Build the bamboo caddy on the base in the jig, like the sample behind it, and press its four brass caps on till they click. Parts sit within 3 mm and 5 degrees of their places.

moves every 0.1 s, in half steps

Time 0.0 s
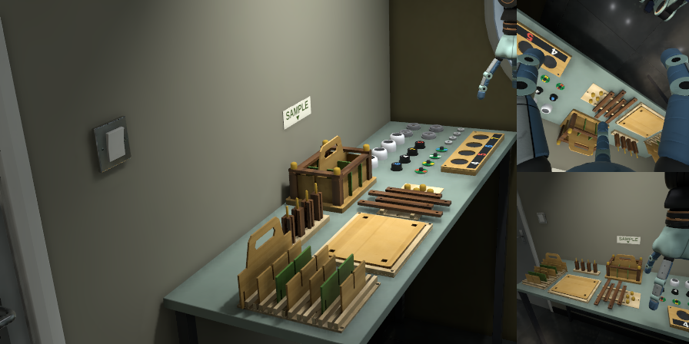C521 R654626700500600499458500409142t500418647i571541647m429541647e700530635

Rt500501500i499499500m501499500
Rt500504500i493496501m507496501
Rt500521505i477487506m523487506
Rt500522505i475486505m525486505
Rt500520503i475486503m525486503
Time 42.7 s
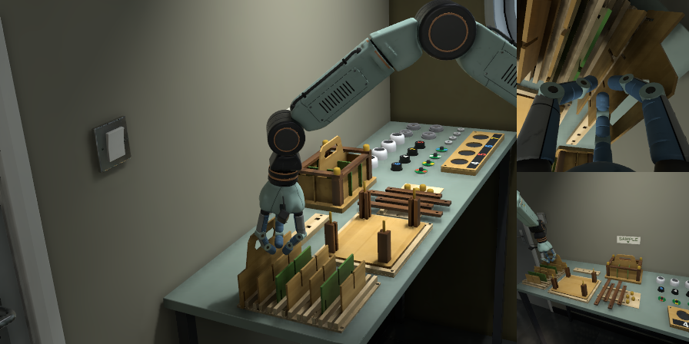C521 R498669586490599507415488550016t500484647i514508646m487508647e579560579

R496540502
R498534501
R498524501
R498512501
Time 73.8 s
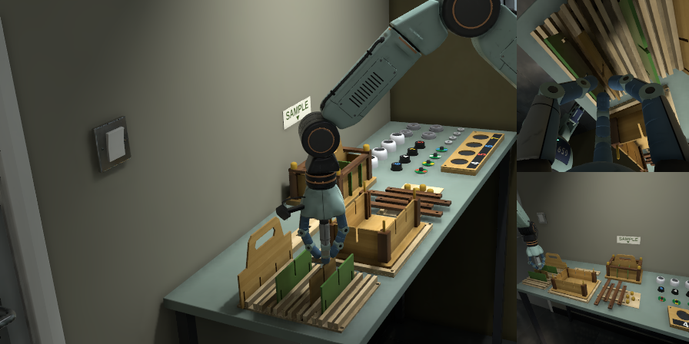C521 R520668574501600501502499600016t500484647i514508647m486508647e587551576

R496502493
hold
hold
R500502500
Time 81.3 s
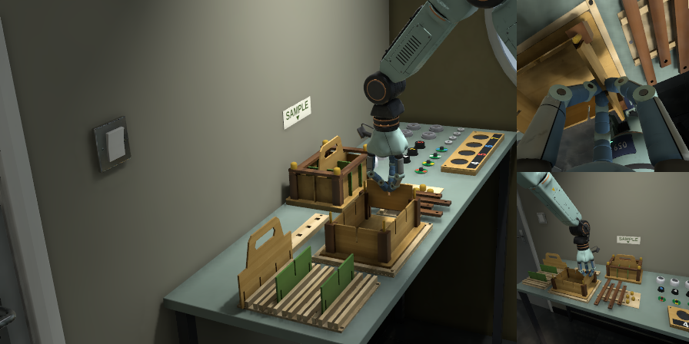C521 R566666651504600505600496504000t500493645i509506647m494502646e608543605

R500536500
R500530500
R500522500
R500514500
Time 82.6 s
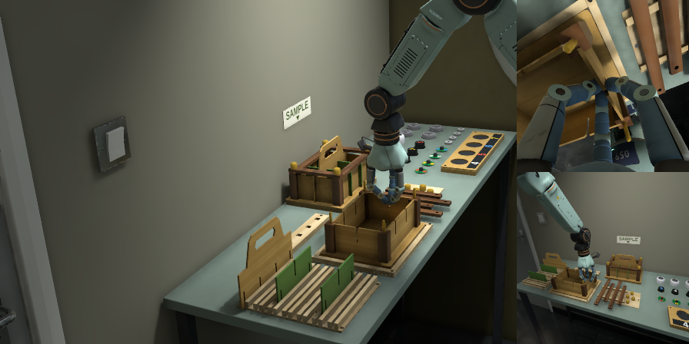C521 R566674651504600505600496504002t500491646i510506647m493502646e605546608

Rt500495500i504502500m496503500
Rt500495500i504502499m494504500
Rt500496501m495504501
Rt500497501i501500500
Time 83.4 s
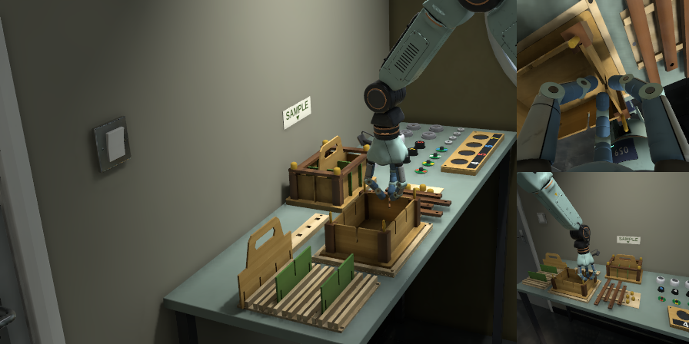C521 R566668651504600505600496504016t500484647i514508647m486507646e608543606

R479420475499484498500
R453442445497466499500
R430470423495452498500
R420496412495444498500
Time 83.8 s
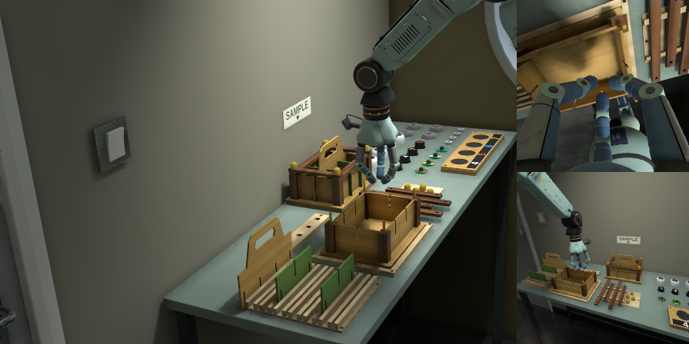C521 R557655640504600504596495526016t500484647i514508647m486508646e610539598

R419510409496442500500
R421514410496444500500
R420514408496442500500
R418514407496440500500
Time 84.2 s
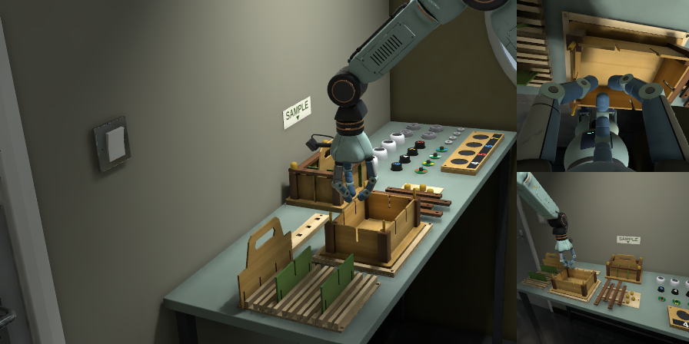C521 R539658620503600503576496565016t500484647i514508647m486508646e602542592

R418514407496442502500
R419514409496442502500
R420512410496442502500
R419512409496442502500
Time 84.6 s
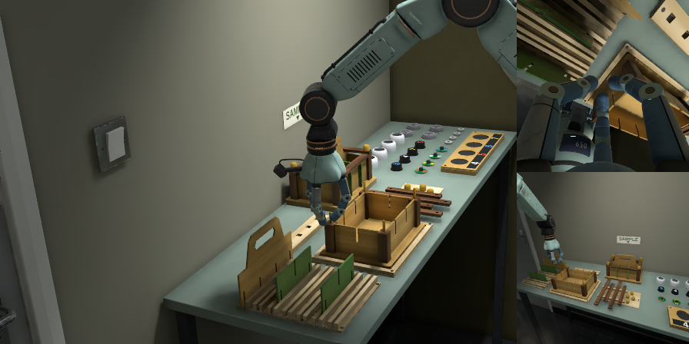C521 R521660600502600502540497592016t500484647i514508647m486508646e591549586

R422518411496446502500
R431524420496450502500
R448528441496462502500
R471530470498480501500
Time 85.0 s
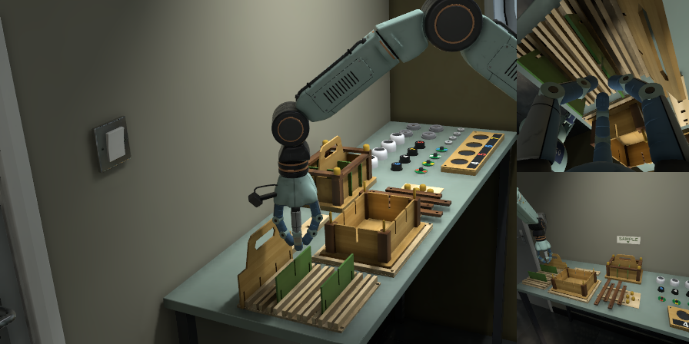C521 R507665583501600501504499600016t500484647i514508647m486508646e581558579

R490524489498492501500
hold
hold
hold
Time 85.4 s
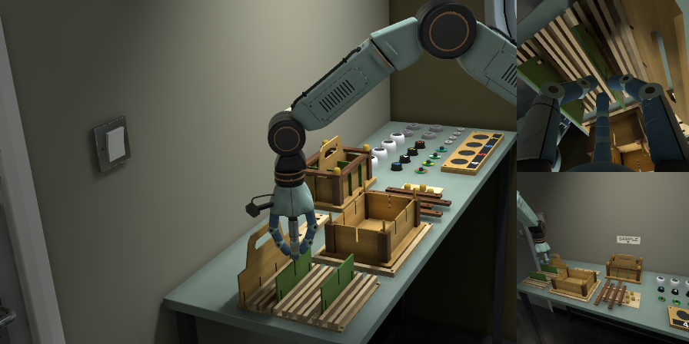C521 R506668581501600500501500600016t500484647i514508647m486508646e579560579

R500500500
R500504500
R500512500
R500522500
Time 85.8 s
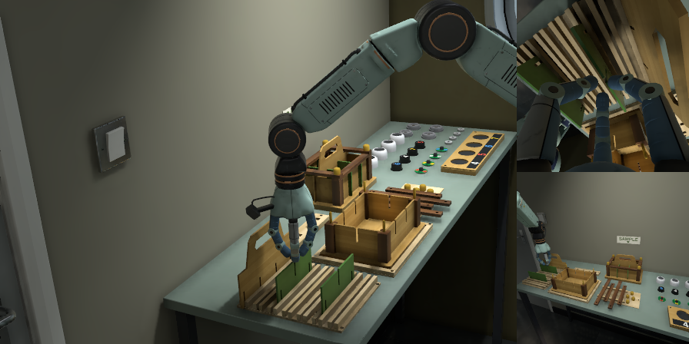C521 R506670581501600500501500600016t500484647i514508647m486508646e579560579

R500530500
R500532500
R500526500
R500514500
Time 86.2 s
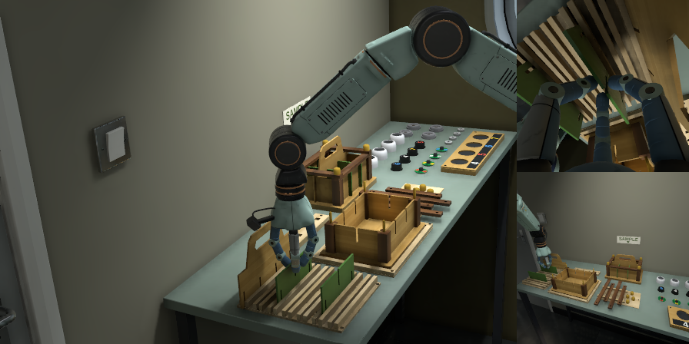C521 R506676581501600500501500600016t500484647i514508647m486508646e576563579

hold
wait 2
Rt500505500i495497500m504498500
hold
Rt500505500i495497499m504498500
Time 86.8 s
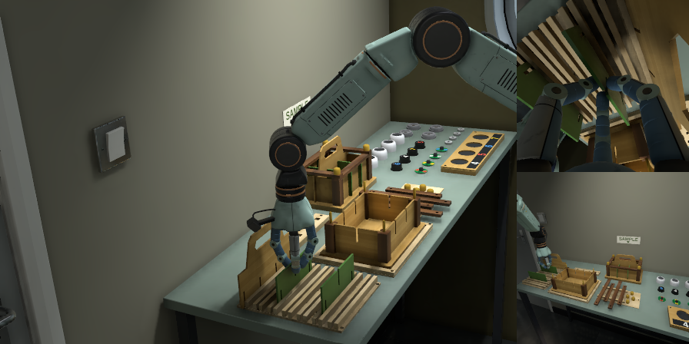C521 R506676581501600500501500600010t500488647i511506647m488506646e576563579

Rt500505500i494497499m504498500
Rt500500499i499499499m504498500
Rt500499499m505498500
Rm505497500
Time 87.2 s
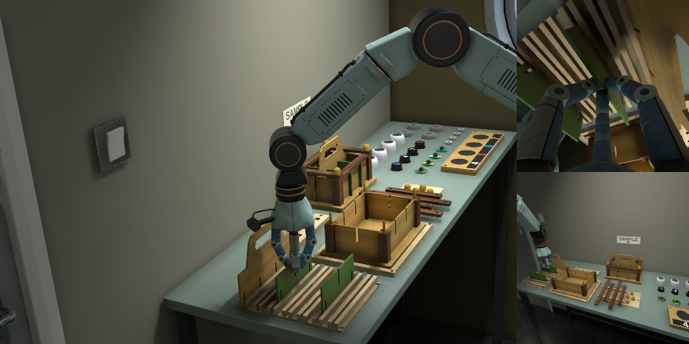C521 R506676581501600500501500600006t500489646i511506647m491504647e576563579

Rt500501500i497499499m502499499
Rt500507497i489495494m508496494
Rt500512494i483491490m515493489
Rt500514492i480488486m518491487
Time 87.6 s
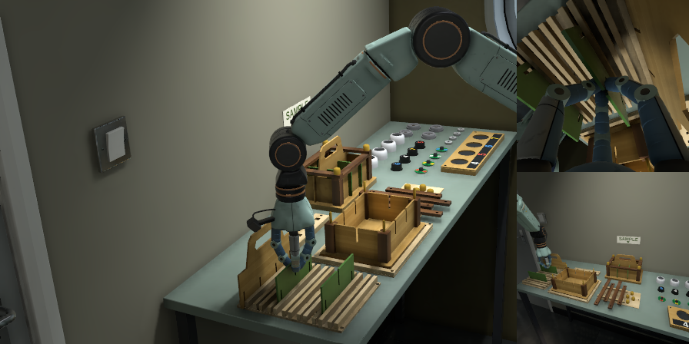C521 R506676581501600500501500600001t500492645i509505646m494502645e576563579

hold
R500492500m517492489
R500478500t500512494i481489487
R500450500m516493489
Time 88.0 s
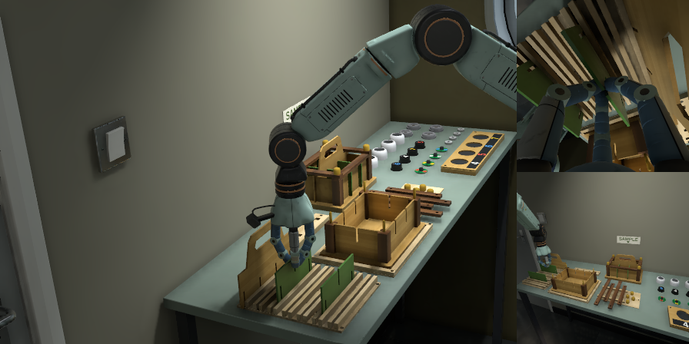C521 R505673581501600500501500600000t500492645i509505646m494502645e577562579

R500418500t500512493
R508400507500492500500
R521394521500478500500
R539414538500462500500
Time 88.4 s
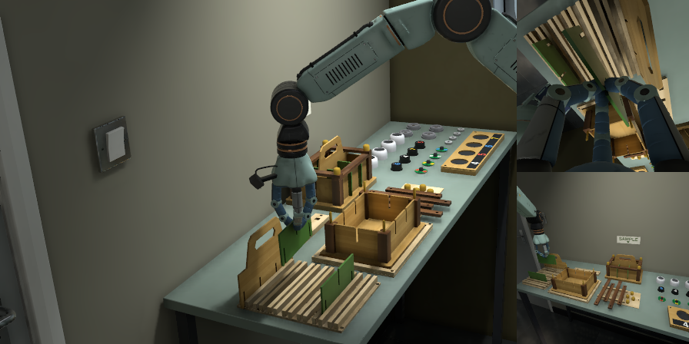C521 R508651584500600500489500599000t500492645i509505646m494502645e585553579

R556450555498444501500
R565478564498436501500
R568488564500432500500i481488487
R567488563500432500500
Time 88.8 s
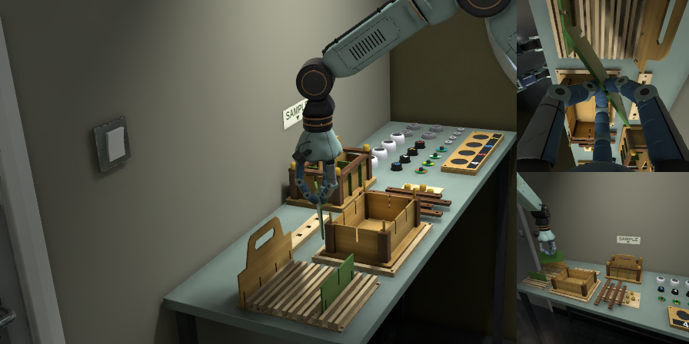C521 R523646598499600498444501583000t500492645i509505646m494502645e597543584

R565488564500432500500
R566488565500432500500m516493490
R569488566501432502500
R568490564501432502500
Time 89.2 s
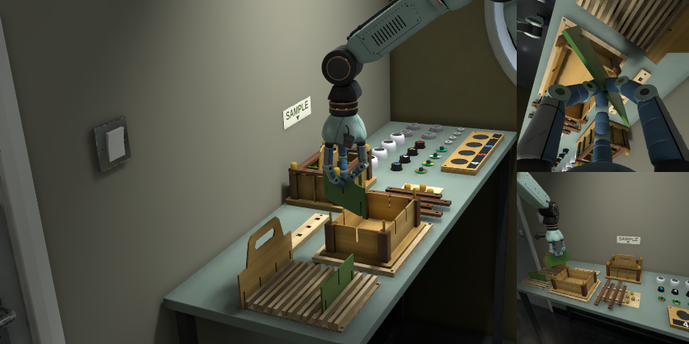C521 R537644612498600497411500545000t500492645i509505646m494502645e608538588

R568490564501430502500
R557510556500440500500
R547540546500452500500
R529556528502468499500
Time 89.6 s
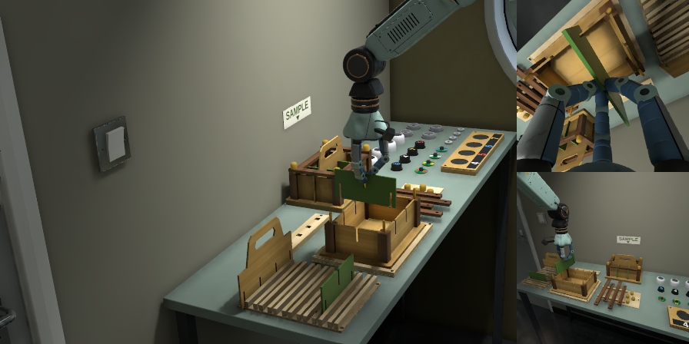C521 R549648624498600496400499505000t500492645i509505646m494502645e613536591

R513550513502484499500
R502530504
R500512500m516494490
hold
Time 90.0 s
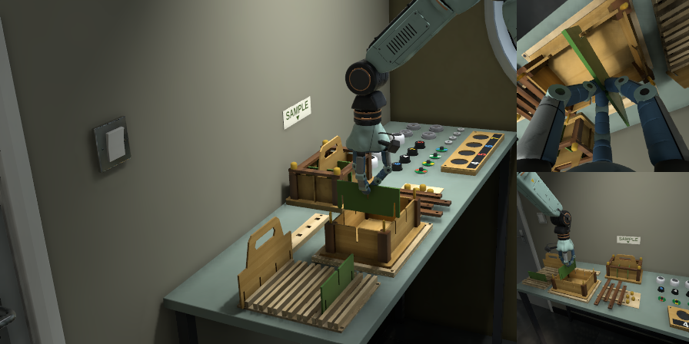C521 R550654625499600496400499501000t500492645i509505646m494502645e610538593

hold
hold
R500512500
R500526500499498503500
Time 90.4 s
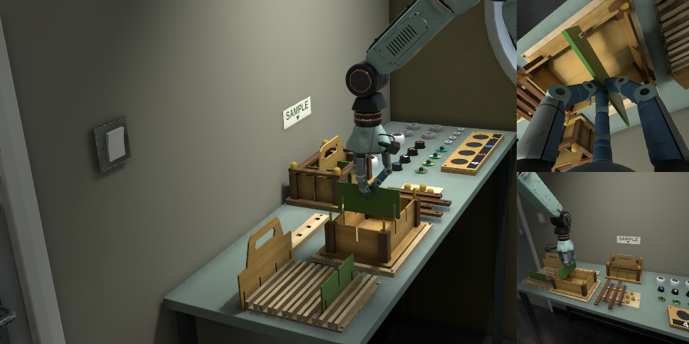C521 R550656624499600496400499501000t500492645i509505646m494502645e610538593

R500540500
R500548500500498500500i481487486
R500542500
R500532500
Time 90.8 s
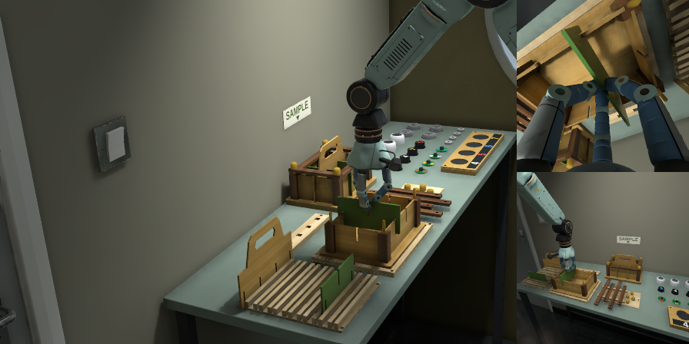C521 R550665625498600496400498500000t500492645i509505646m494502645e605541596

R500534500
R500542500
R500536500
R500524500
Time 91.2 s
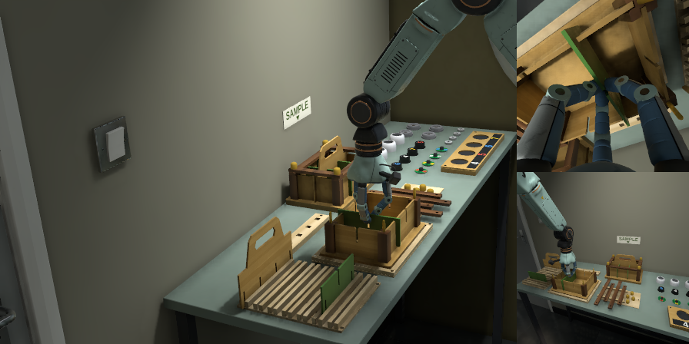C521 R550673625498600496400498500000t500492645i509505646m494502645e601544598

R500512500
hold
hold
R500498500t500509495i485490490m512496493
Rt500503498i495497497m504498498
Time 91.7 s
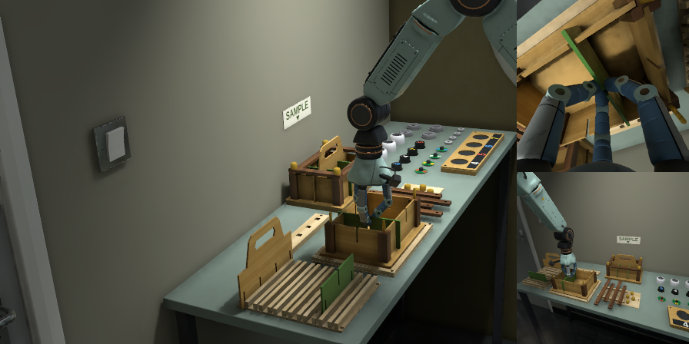C521 R550673624498600496400498500000t500492645i509505646m494502645e601545599

R500498500t500499500i501500500m499501500
Rt500497500i502501500m497502500
Rt500496500i503502500m496503500
Rm497502500
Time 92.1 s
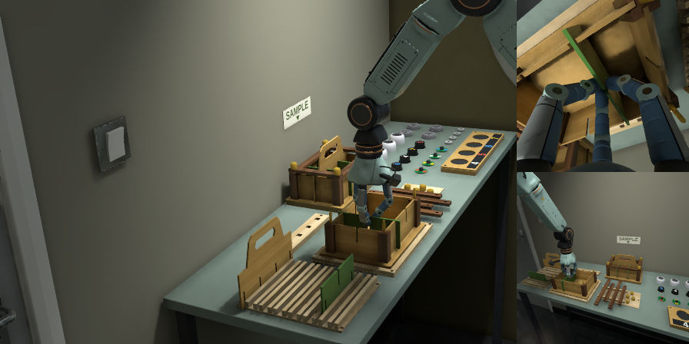C521 R550673624498600496400498500007t500489645i512507647m491503646e601545598

Rt500499500
R500492500t500498501m497502501
R500480500t500498501m497503501
R499460498500502500500t500497501
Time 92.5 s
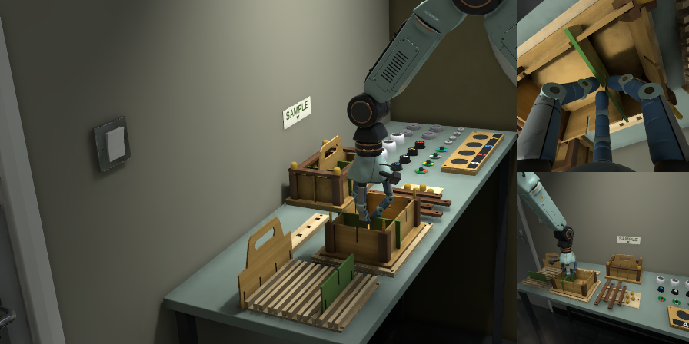C521 R550671624498600496400498500012t500486646i513508647m488506646e602544598

R496434493
R488438472499508498500m499501500
R474468439501516497500
R461498417501522497500
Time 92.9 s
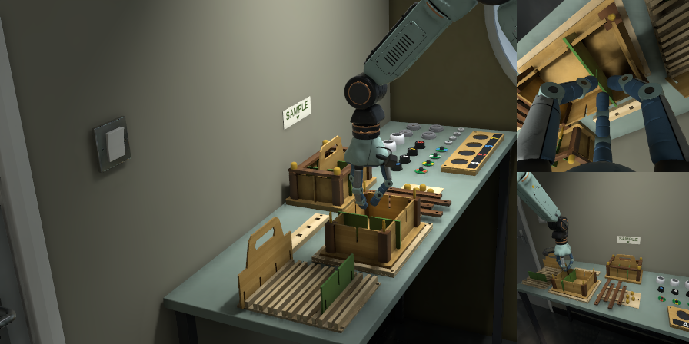C521 R547660618499600497400499507015t500484646i513508647m487508647e606539592

R455512406502526499500
R455518406502526499500
R456518403499528498500
R456516403499528498500
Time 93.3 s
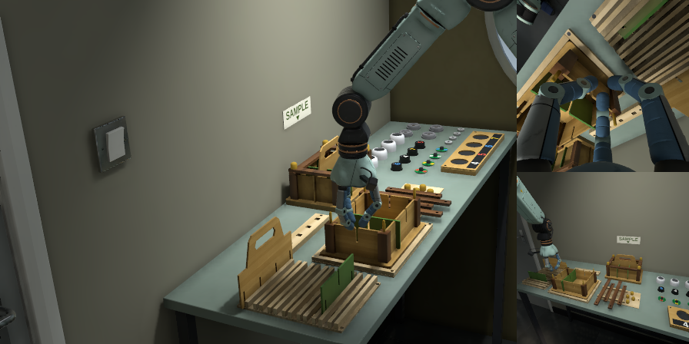C521 R538663597500600499404500527015t500484646i514508647m486508647e600541585

R455518402500528500500
R456516408500526500500
R461516412500524500500
R467512429500520500500
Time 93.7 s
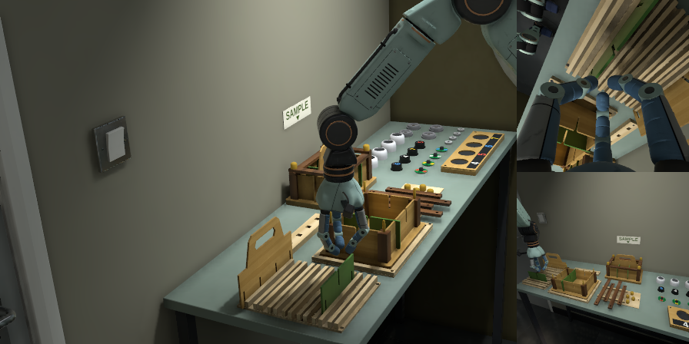C521 R528667576501600500411501545015t500484646i514508647m486508647e593546577

R479508453500514500500
R488504472
R496502491
hold
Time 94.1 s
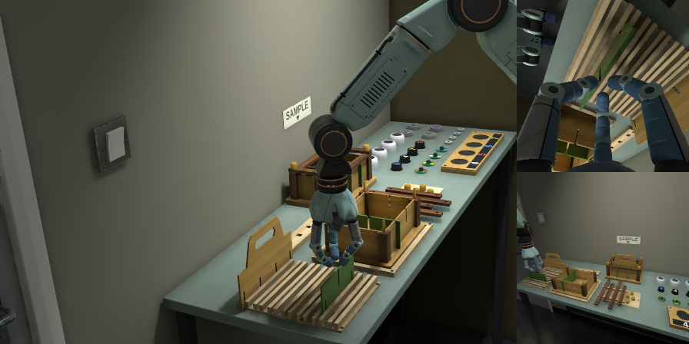C521 R525668569501600500414501551015t500484646i514508647m486508647e590548574

hold
R500500500500502500500
hold
hold
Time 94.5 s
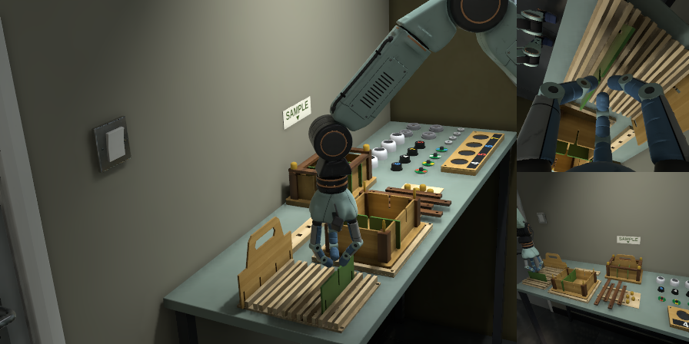C521 R525668569501600500414501551015t500484646i514508647m486508647e590548574

R500508500
R500516500
R500526500
R500532500
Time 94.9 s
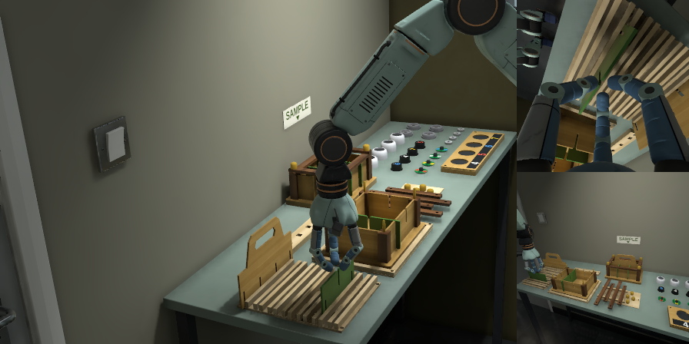C521 R525671569501600500414501551015t500484646i514508647m486508647e588549574

R500528500
R500520500
hold
hold
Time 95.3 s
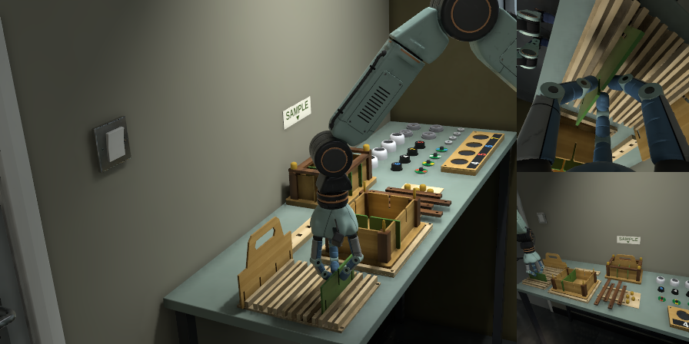C521 R525676569501600500414501551015t500484646i514508647m486508647e586552574

hold
Rt500505500i495498500m504498500
hold
Rt500505500i495497500m504498500
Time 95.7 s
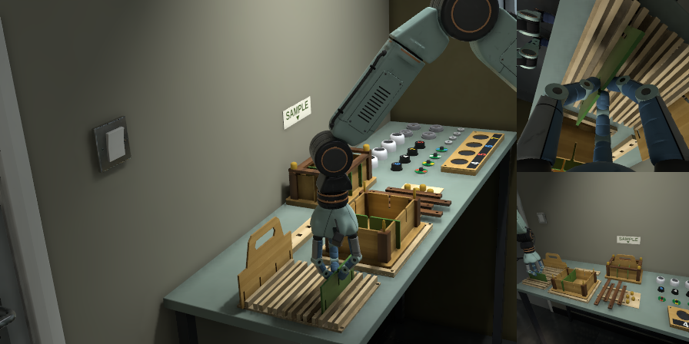C521 R525676569501600500414501551008t500488647i510506647m489506647e586552574

Ri495497500m505497500
Rt500499500i495496500m501499500
R500502500t500502499i498498499m501499499
Rt500508496i493495494m507495495
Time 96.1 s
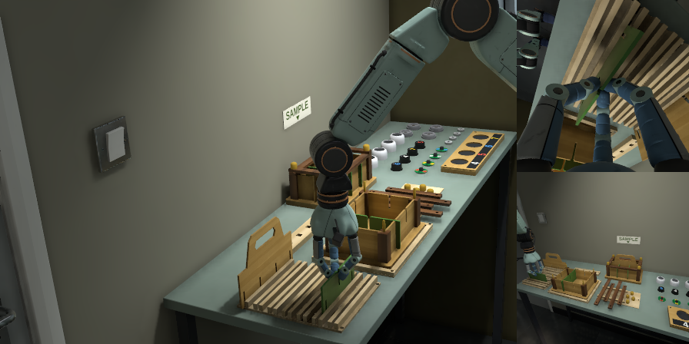C521 R525676569501600500414501551004t500488647i507505647m491505647e586552574

Rt500514493i487491490m514491491
Rt500517491i483489487m518489488
Rm516490489
R500492500i485489488
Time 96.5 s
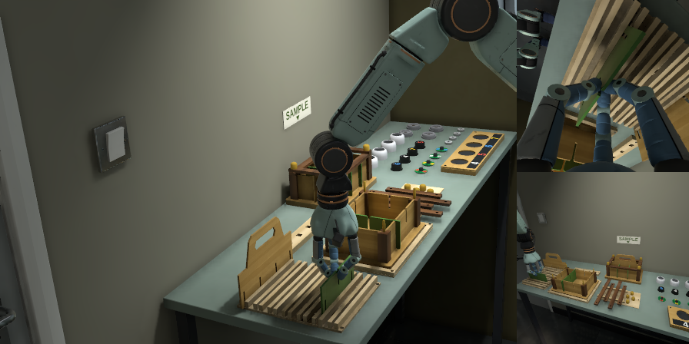C521 R525676569501600500414501551000t500490646i505505646m494505645e586552574

R500478500m516490489
R501452502t500515492i485488489
R503422505500496500500
R512410525500482500500
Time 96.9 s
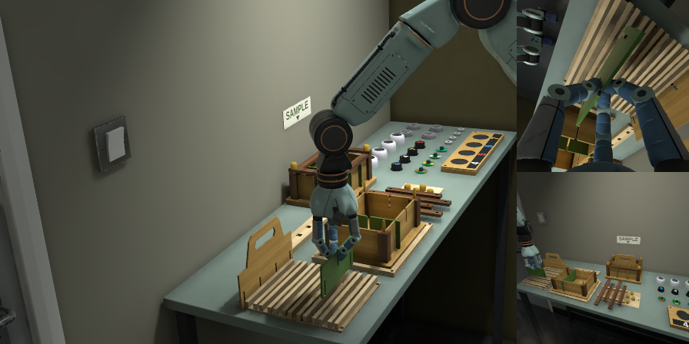C521 R526663571500600500413500549000t500490646i506504646m494505645e592547574

R528418555500462500500
R538438581502448499500
R546458596501438497500
R549472598501434497500
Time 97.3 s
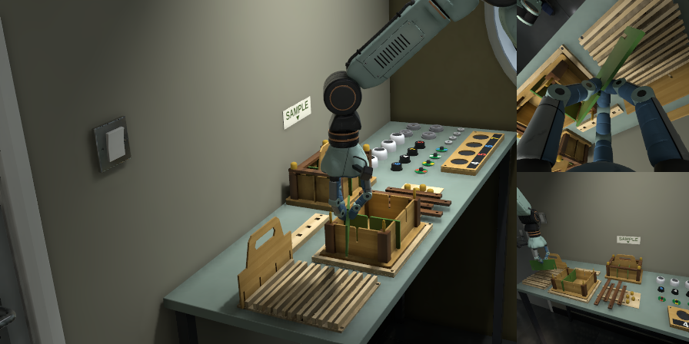C521 R534651589501600500400501510000t500490646i506504646m494505645e604539580

R547476599503434496500
R547476599503434496500
R548474601504434498500
R550474600502434499500
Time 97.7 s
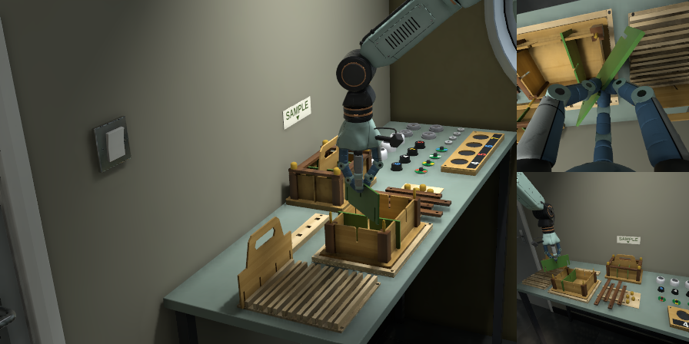C521 R545645611501600501408501460000t500490646i506504646m494505645e612535585

R550476600501432497500
R547478599503434496500i486487489
R547484599503434496500
R539512583503444496500
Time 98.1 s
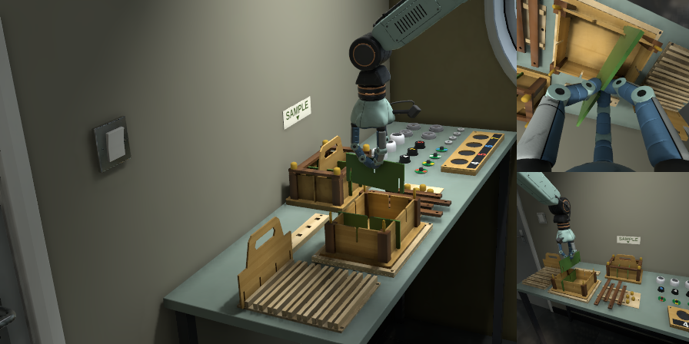C521 R555641632502600502438502422000t500490646i506504646m495505645e617534590

R526552556503462496500
R512566530501480497500
R504554512502492499500
R501532502
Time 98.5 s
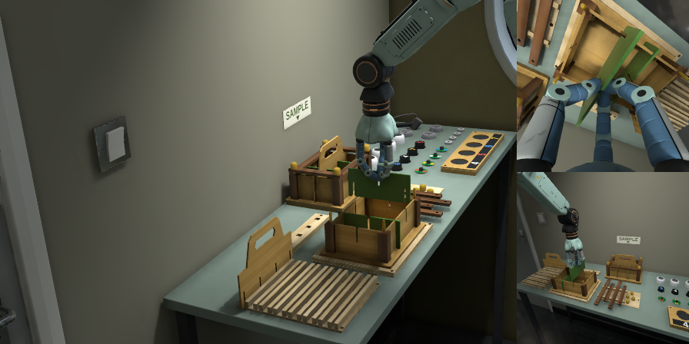C521 R558653638503600502449503414000t500490646i506504646m495505645e612537596

hold
hold
hold
R500504500500502500500
R500512500500504500500
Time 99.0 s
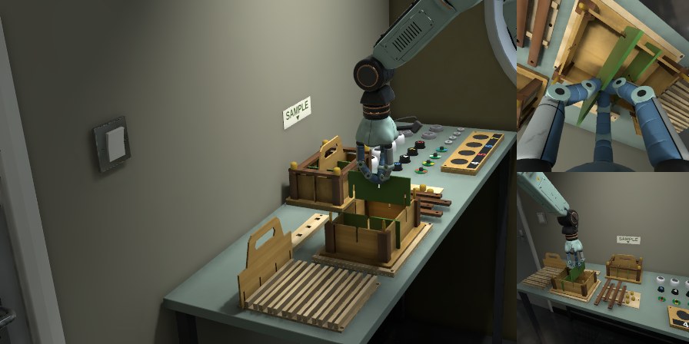C521 R558654638503600503448504414000t500490646i506504646m495505645e612538596

R500528500
R500542500
R500540500t499516491i487487490
R500534500
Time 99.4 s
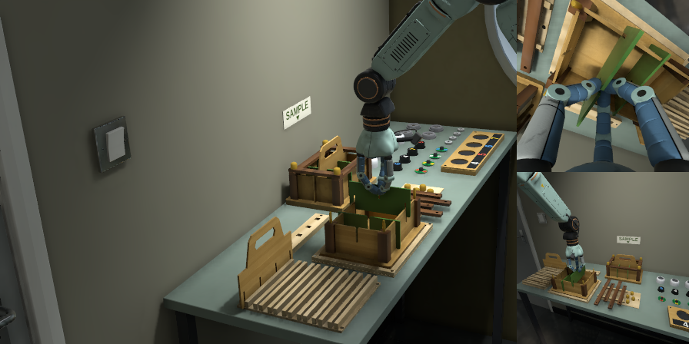C521 R558662638503600503447504415000t500490646i506504646m495505645e608540598

R500528500
R500526500
R500532500
R500538500
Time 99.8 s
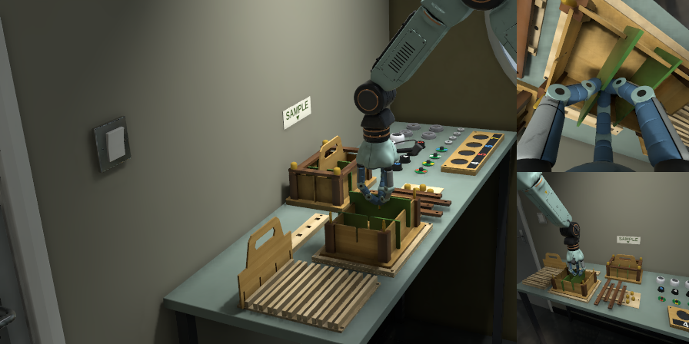C521 R558668638503600503447504415000t500490646i506504646m495505645e605543601

R500532500
R500520500
hold
R502502499
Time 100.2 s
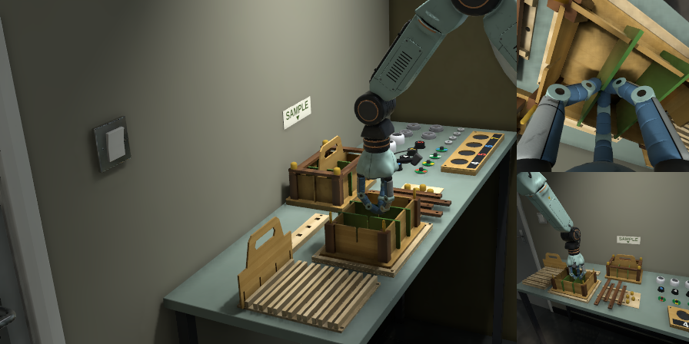C521 R558673638503600503447504415000t500490646i506504646m495505645e603545602

hold
hold
Rt499512493i490491493m512492492
R500498500t500504498i497496498m504497498
Rt500499500i501500500m499500500
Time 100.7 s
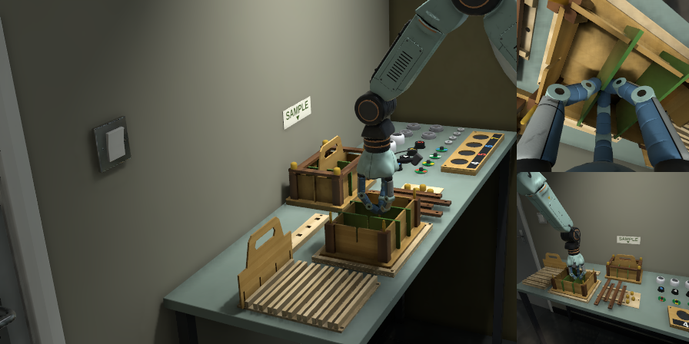C521 R558673637503600503447504415001t500489647i506504646m494505645e603545602

Rt500497500i503501500m497502500
Rt500496500i504502500m496502500
Rt500495499i507503499m495502500
Rt500497500i506503500m495502501
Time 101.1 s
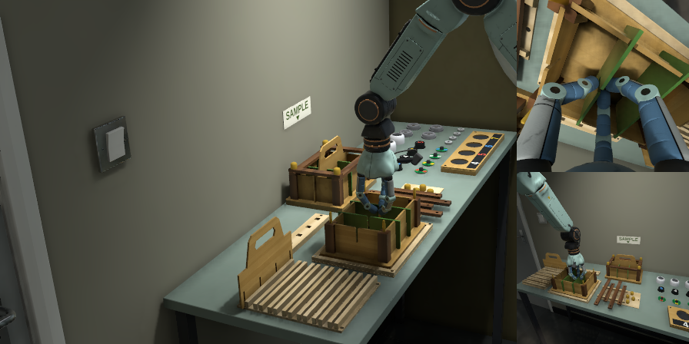C521 R558673637503600503447504415010t500485647i510506646m490507646e603545602

Rt500499500
R500494500t500491500i510505501m489505501
R500482500
R501464502
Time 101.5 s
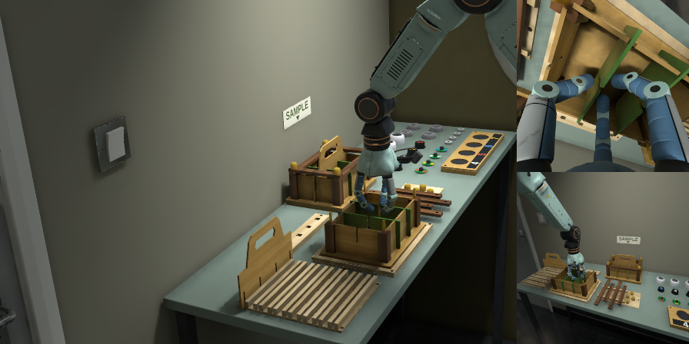C521 R558672637503600503447504415025t500479647i518510646m483510647e604544602

R502440504
R509436518i501501500
R525458546498500501500
R536492567
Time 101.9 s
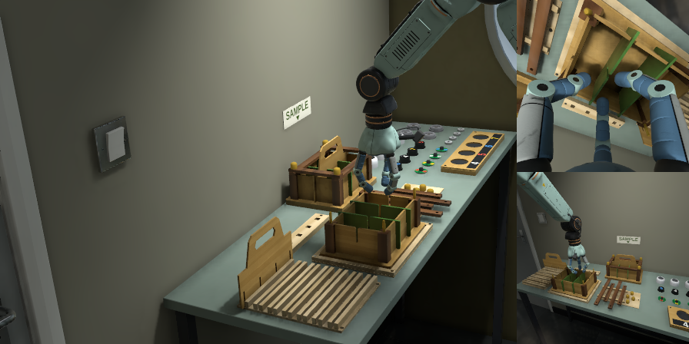C521 R560660642502600502447503415035t500475646i522513647m478512647e610540600

R542522580496498502500
R545542581
R544548579498498501500
R539552570
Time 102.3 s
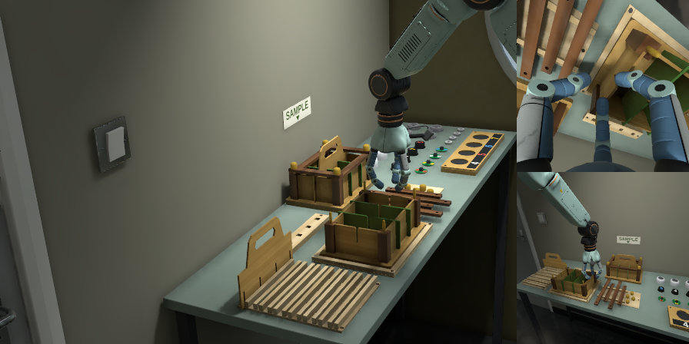C521 R569667660501600500449500414035t500474646i522513647m478512647e610545611

R532562555
R521560537
R512544519500500500500
R503524505
